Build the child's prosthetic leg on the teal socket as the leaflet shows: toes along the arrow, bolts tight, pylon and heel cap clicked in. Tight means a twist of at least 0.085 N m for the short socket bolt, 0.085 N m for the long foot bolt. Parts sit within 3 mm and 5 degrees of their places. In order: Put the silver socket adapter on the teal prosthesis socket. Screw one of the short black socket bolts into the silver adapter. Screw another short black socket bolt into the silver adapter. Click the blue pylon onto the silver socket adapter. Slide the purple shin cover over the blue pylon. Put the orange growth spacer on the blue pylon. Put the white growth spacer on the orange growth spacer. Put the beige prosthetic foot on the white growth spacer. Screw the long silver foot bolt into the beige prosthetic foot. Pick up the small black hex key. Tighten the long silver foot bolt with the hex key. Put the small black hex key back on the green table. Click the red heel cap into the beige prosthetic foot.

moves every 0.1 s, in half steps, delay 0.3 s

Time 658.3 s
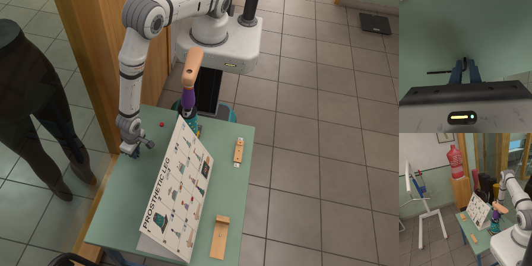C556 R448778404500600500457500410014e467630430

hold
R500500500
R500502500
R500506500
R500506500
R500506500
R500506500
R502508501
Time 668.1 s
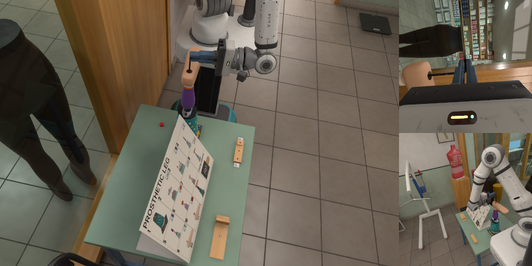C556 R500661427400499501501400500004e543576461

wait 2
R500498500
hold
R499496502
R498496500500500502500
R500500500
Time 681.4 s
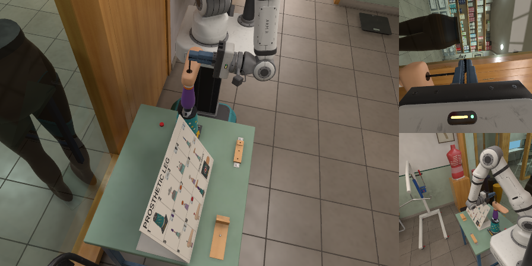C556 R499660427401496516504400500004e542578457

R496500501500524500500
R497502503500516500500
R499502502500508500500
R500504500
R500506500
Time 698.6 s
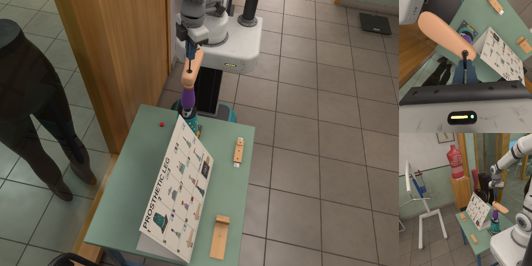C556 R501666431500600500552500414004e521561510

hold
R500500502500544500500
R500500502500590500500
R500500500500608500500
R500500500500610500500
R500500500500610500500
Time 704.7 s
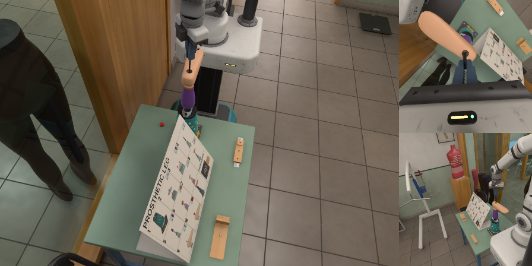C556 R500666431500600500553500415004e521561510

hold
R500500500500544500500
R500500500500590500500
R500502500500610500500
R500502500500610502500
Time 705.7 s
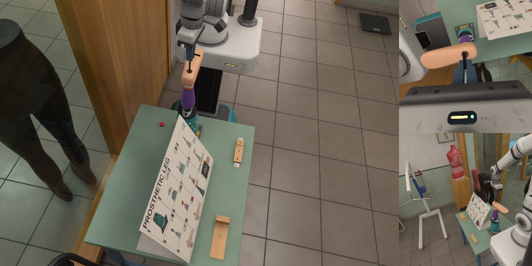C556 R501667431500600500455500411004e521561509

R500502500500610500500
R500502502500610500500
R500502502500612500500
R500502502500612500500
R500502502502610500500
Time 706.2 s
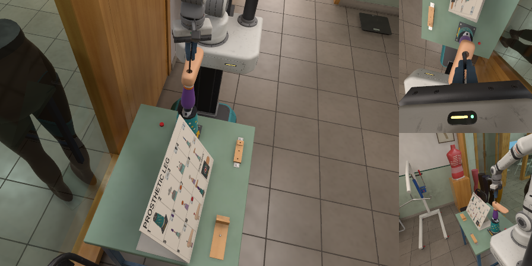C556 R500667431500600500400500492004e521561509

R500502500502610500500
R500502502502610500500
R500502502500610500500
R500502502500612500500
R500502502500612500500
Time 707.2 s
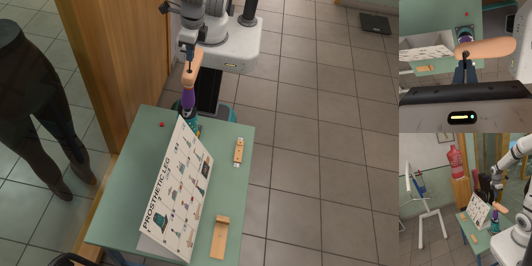C556 R500667431500600500538500593004e521561509

R500502500500610500500
R500500500500604500500
R500496500500566500500
R500492500500518500500
R500492502500458500500
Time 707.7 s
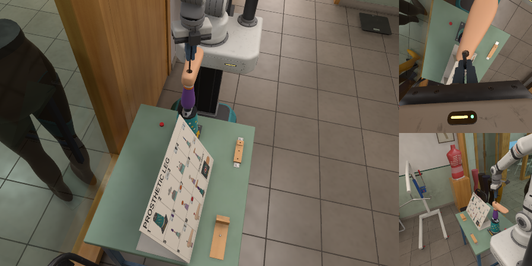C556 R500667431500600500599500517004e521561509

R500496502500414500500
R500500500500394500500
R500500498502390500500
R500500500502390500500
R500500500500390498500
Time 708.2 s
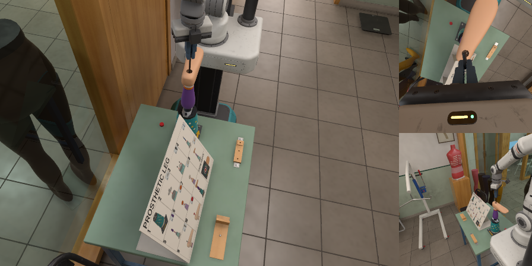C556 R500666431500600500593500538004e521561510

R500498500500390498500
R500498500500388500500
R500500500500388500500
R500500500502390500500
R500500500502390500500
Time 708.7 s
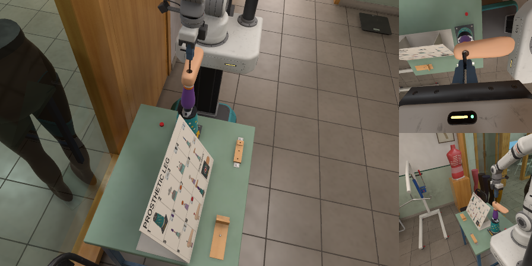C556 R500666431500600500517500599004e521561510

R500500500500390500500
R500500500500390500500
R500500500500390500500
R500500500502388500500
R500500500502388500500
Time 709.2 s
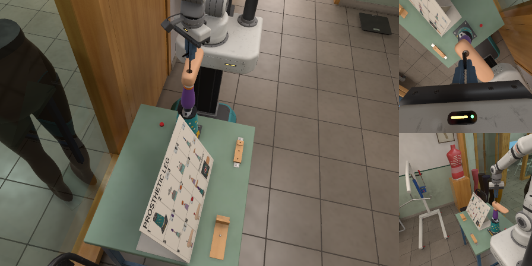C556 R500666431500600500425500566004e521561510

R500498500500390500500
R500498500500390498500
R500500500500390500500
R500500500500390500500
R500500500502388500500
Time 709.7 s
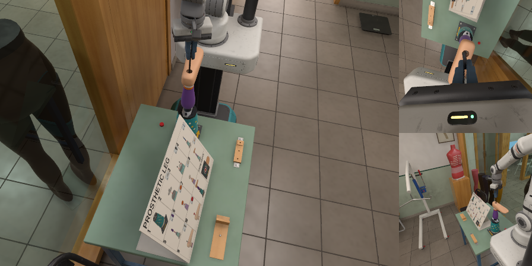C556 R501666431500600500404500470004e521561510

R500500500502388500500
R500500500500390500500
R500500500500390498500
R500498500500390498500
R498500500500396500500
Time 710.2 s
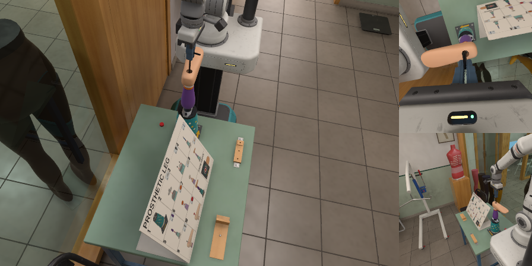C556 R501666431500600501475500403004e521561509

R500502500500434500500
R500504500500476500500
R500506500500496500500
R500506500
hold
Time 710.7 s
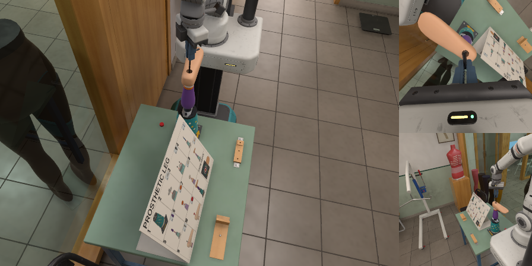C556 R501667431500600500552500415004e521561509

hold
hold
R500502500500544500500
R500502500500590500500
R500502500500610500500
R500502500500612500500
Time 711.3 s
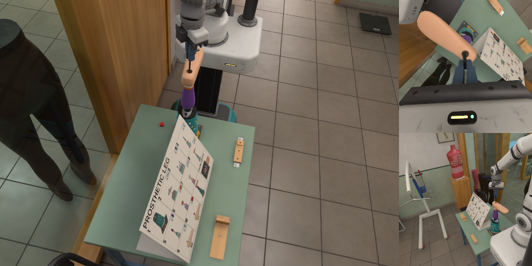C556 R500667431500600500552500415004e521561509

R500502500500612500500
R500502502500612500500
R500502502500612502500
R500502500500612502500
R500502500500612500500
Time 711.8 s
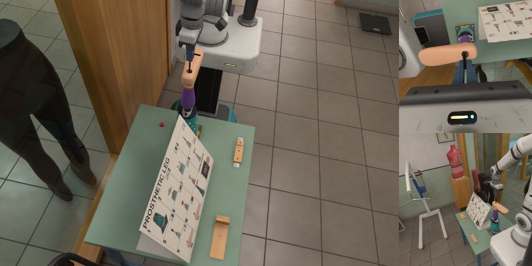C556 R500668431500600500464500407004e521561509

R498502500500612500500
R500502502500612500500
R500502502500612500500
R500502502500612500500
R500502502500612500500
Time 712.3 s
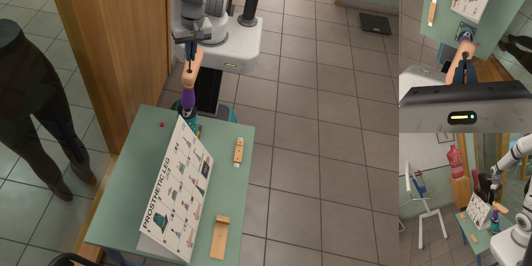C556 R500668431500600500402500482004e521561509

R500502502502612500500
R500502502502612500500
R500502502500612500500
R500502502500612500500
R500502502500610500500
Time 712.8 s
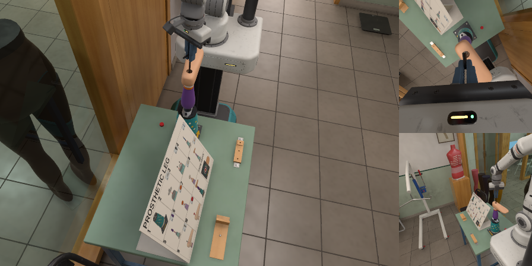C556 R500668431500600499433500574004e521561509

R500502500502610500500
R500502500500612500500
R500502502500612500500
R500502502500610500500
R500502502500610500500
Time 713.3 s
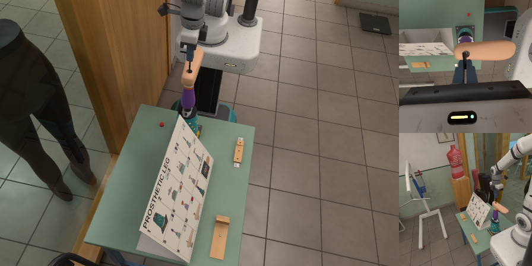C556 R500668431500600500528500596004e521561509

R500502500500612500500
R500502500500604500500
R500498500500566500500
R500492502500518500500
R500492502500458500500
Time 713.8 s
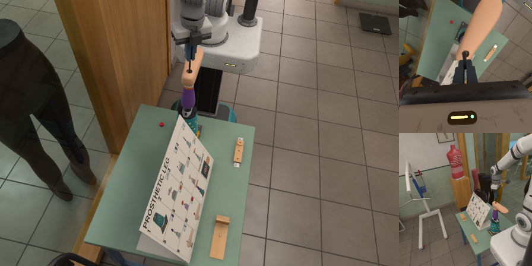C556 R500668431500600500597500526004e521561509

R500496500500414500500
R500500498500394500500
R500500498502390500500
R500498502502388500500
R500498500500390498500
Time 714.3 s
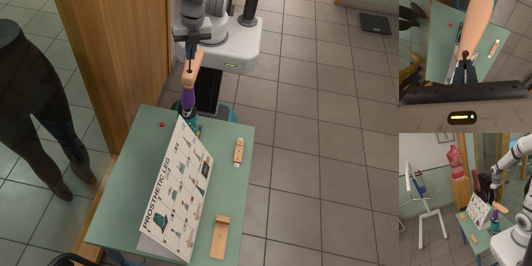C556 R500667431500600500596500528004e521561510

R500500500500390498500
R500500500500390500500
R500500500500388500500
R500500500502388500500
R500500500502390500500
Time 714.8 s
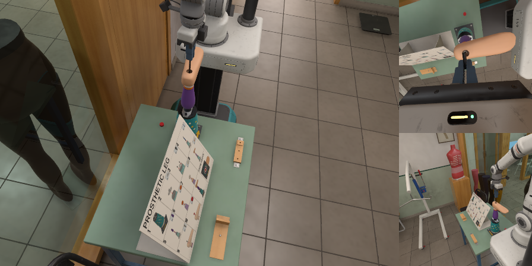C556 R500667431500600500527500596004e521561509

R500500500500390500500
R500500500500390500500
R500500500500390500500
R500500500502390500500
R500498500502388500500
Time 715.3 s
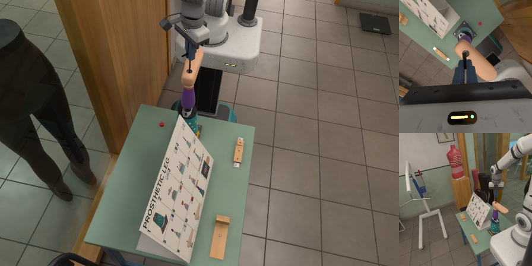C556 R500667431500600500432500573004e521561509

R500498500500388500500
R500500500500390500500
R500500500500390500500
R500500500502390500500
R500500500502390500500
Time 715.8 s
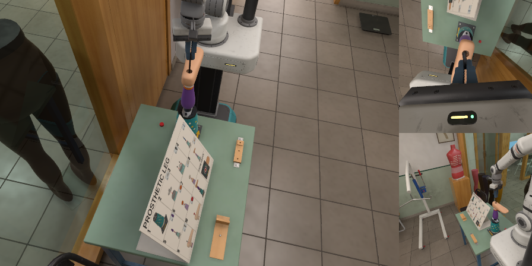C556 R501667431500600500402500480004e521561509

R500500500500388498500
R500500500500388498500
R498498500500390500500
R500500500500390500500
R500500500500396500500
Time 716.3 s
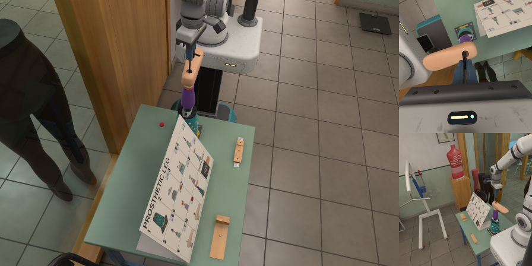C556 R501667431500600500466500406004e521561509

R500502500500434500500
R500504500500476500500
R500506500
R500506500
R500504502500500500500
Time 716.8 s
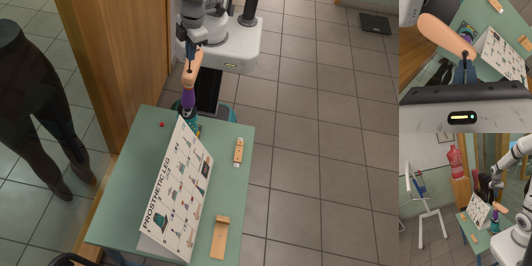C556 R500667431500600500551500414004e521561509

hold
hold
R500502500500546500500
R500502500500590500500
R500502500500610500500
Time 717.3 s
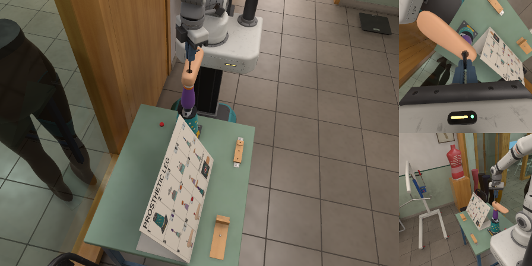C556 R500668431500600500553500415004e521561509

R500502500500612500500
R500504500500612500500
R500504500500612500500
R500504500500614500500
R500504500500614500500
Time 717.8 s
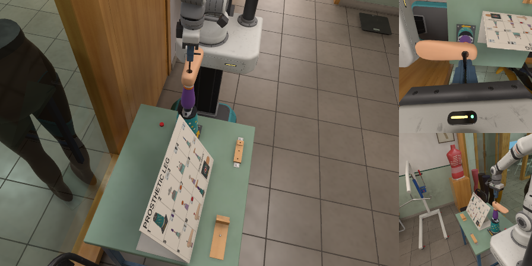C556 R500668431500600500484500401004e521561509

R500504502500612500500
R500504502500612500500
R500504502500612500500
R500504500502612500500
R500504500502612500500
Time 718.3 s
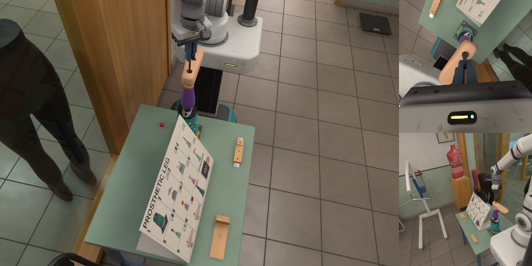C556 R501668431500600500407500462004e521561509

R500504502500614500500
R500504502500614500500
R500504502500612500500
R500504502500612500500
R500504502500612500500
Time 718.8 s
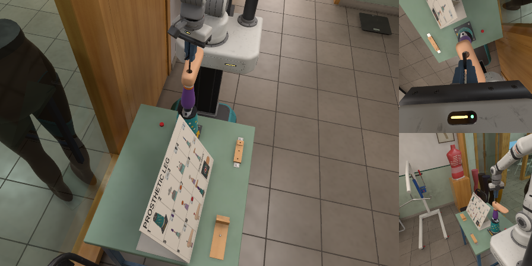C556 R500668431500600500419500559004e521561509

R500504502500612500500
R500504500500614500500
R500504500500614500500
R500504502500612500500
R500504502500612500500
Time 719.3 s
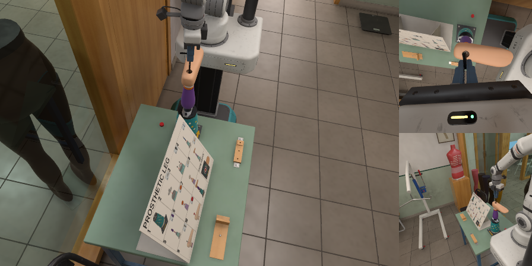C556 R500668431500600499508501600004e521561509

R500504500500612500500
R500504500500612500500
R500504500500606500500
R500504502500568500500
R500504502500528500500
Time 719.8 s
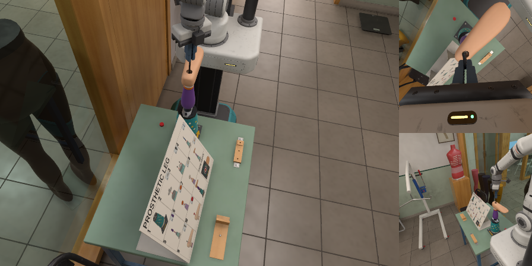C556 R500668431500600500589500546004e521561509

hold
hold
R500498500
R500494500502492500500
R500492500502454500500
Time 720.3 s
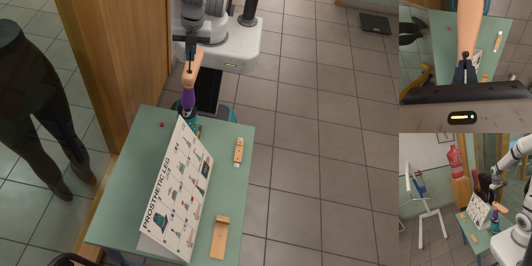C556 R500668431500600500600500497004e521561509

R500496502500414500500
R500500500500394498500
R500500500500390498500
R500500500502390500500
R500500500500390500500
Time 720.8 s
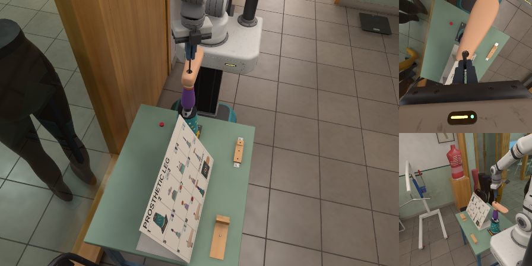C556 R501667431500600500592500538004e521561509

R500500500500390500500
R500500500502390500500
R500500500502390500500
R500500500501390498500
R500500502500390498500
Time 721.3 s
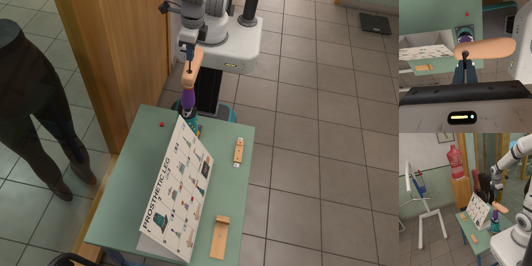C556 R500667431500600500516500599004e521561509

R500500502500388500500
R500500500502388500500
R500500500502390500500
R500500500502390500500
R500500500500390500500
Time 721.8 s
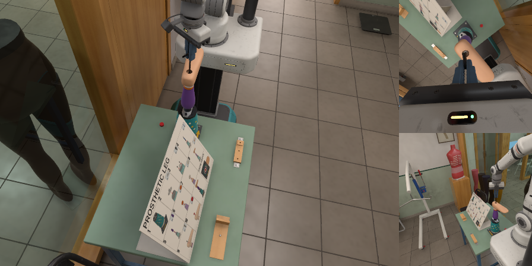C556 R501667431500600500424500566004e521561509

R500500500500388500500
R498500500500388500500
R498500500500390500500
R500500500500390500500
R500500500500390500500
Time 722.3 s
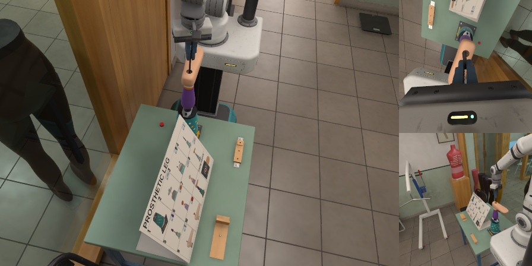C556 R501667431500600500405500470004e521561509

R500500500502390500500
R500500500502390500500
R500500500500388498500
R500500500500388498500
R500500500500396500500
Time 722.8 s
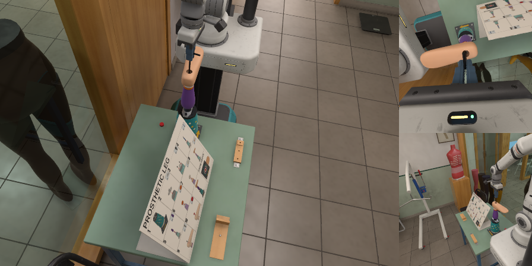C556 R500667431500600500475500403004e521561509

R500502500500434500500
R500504500
R500506500
R500506500500500500500
hold
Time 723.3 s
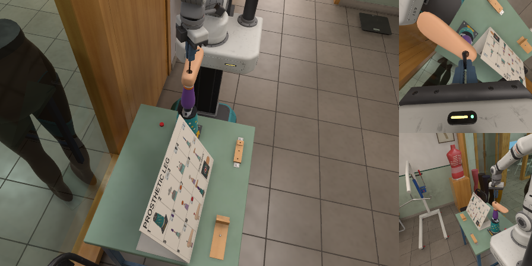C556 R500667431500600500552500415004e521561509

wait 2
R500504500500546500500
R500504500500590500500
R500504500500610500500
R500504500500608500500
R500504500500584502500
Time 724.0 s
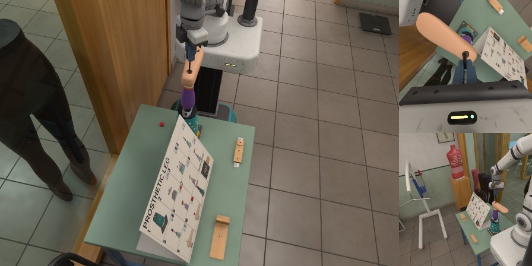C556 R500668431500600500542500409004e521561509

R500504500500556502500
R500504500500542500500
R500504502500538500500
R500504502500538500500
R500504500502538500500
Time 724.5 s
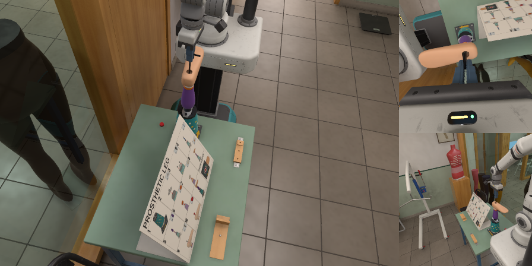C556 R501668431500600500465500406004e521561509

R500504500502540500500
R500504500502540500500
R500504502500538500500
R500504502500538500500
R500500500500488500500
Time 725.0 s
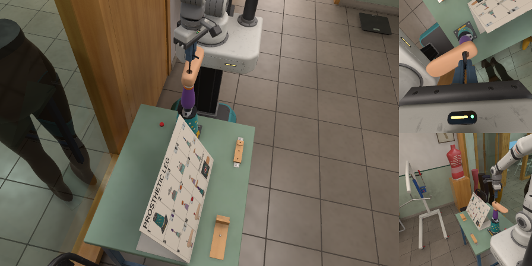C556 R500668431500600500435500424004e521561509

hold
hold
hold
R500500500500500500500
R500500500500512500500
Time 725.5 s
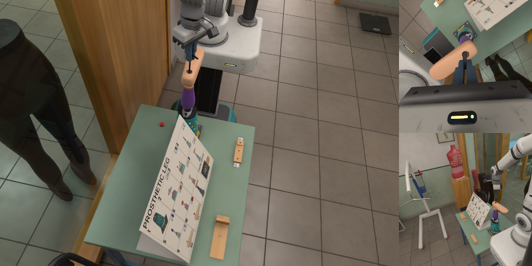C556 R501668431500600500430500429004e521561509

R500500500500532500500
R500500500500548500500
R500500500500552500500
R500500500500554500500
R500500500502556500500
R500500500502544500500
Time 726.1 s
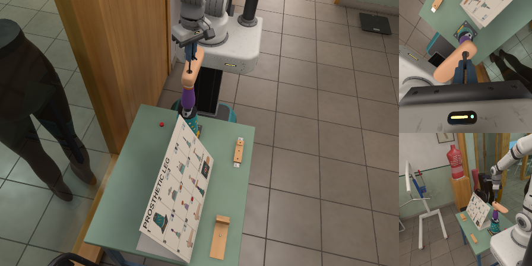C556 R501668431500600500417500444004e521561509

R500500500502522500500
hold
R500500500500502500500
hold
hold
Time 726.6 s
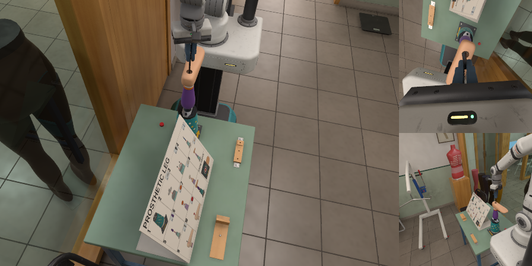C556 R500668430500600500402500480004e521561508

R500500500500498500500
R500500500500494500516
hold
hold
hold
R500494500
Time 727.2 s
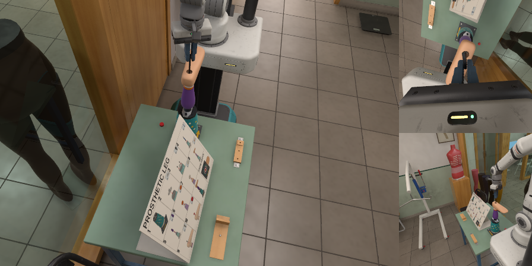C556 R500668430500600500403500478011e521561509

R500468500
R500444502500500502500
R502456501497500515500
R504484499493500532500
R505498495487500557500
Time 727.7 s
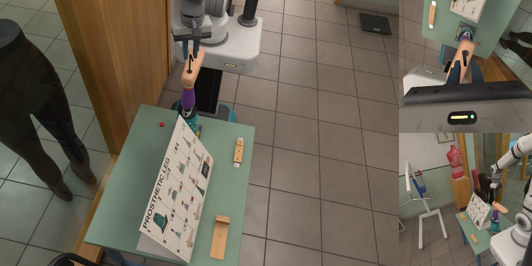C556 R500664430500600500403500478020e521561510

R507500494483500574500
R511500493481500583500
R510500491480500585500
R511502487478500588500
R512504489476500586500
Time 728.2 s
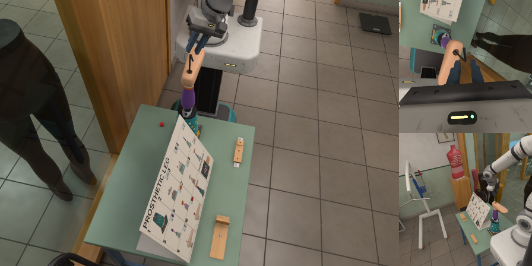C556 R502660430456589491413455480020e521561518

R514506488477498584500
R512508491480498579500
R511508493485498563500
R505506497489500546500
R500502500494500524500
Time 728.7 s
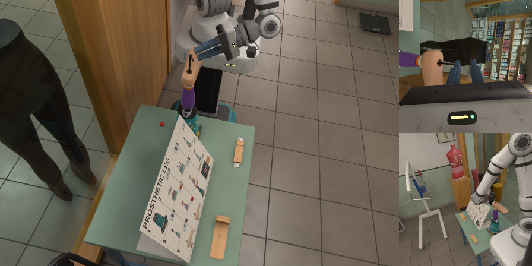C556 R505662428407529479472404493020e532564489

hold
hold
hold
hold
R496500499500502500500
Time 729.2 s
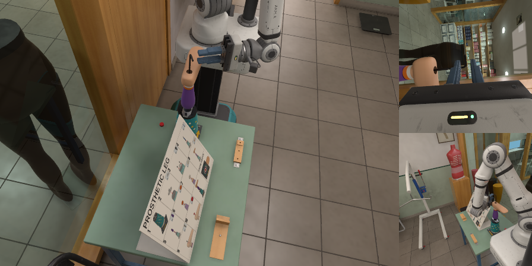C556 R506663428403500477500400500020e548574467

R491500498
R485500496502500501500
R480498495
R478498495502500500500
R480500495
